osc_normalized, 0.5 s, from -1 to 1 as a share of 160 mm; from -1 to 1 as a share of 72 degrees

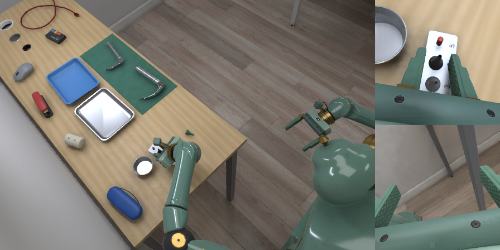R 412 -249 756, 33 88 -35, 90 -41 -17, 110. L 770 168 829, 71 12 -69, 16 -99 -1, 32. Camera 264 379 1874, 41 -30 -86, -73 -67 -11

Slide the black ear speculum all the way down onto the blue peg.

[0.000, 0.000, 0.000, 0.000, 0.000, 0.000, -1.00, -0.033, -0.006, 0.191, 0.000, 0.000, 0.000, 0.42]
